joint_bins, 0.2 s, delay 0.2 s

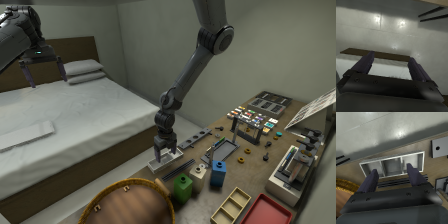R joints 17 50 -87 81 -23 -31 -76, 198 -325 848, 0 0 -100, -7 -100 0, 78. L joints 26 -10 -31 86 13 -114 20, 505 -1 1217, 0 0 -100, 0 100 0, 94. Torso joints 754. Base. Camera -247 21 1423, 67 -54 -51, -64 -77 -1

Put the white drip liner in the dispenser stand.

127 122 127 116 131 133 124 213 128 128 128 128 128 128 128 255 128 128 128 128
